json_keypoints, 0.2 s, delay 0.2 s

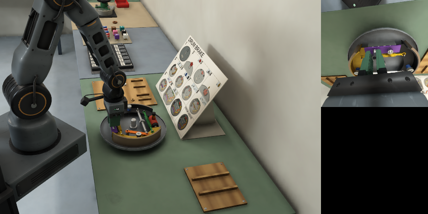R 322 -100 84, 0 0 -100, 57 82 0, 12. Base. Camera -394 -749 807, 70 44 -56, 57 -82 7
{"arm": {"points": [322.6, -99.1, 203.8, 313.4, -112.8, 83.9, 331.6, -86.4, 83.8]}, "base": [0.0, 0.0, 0.000]}

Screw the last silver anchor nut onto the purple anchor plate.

{"arm": {"points": [323.5, -98.8, 191.9, 317.6, -107.4, 71.9, 329.0, -91.0, 71.8]}}
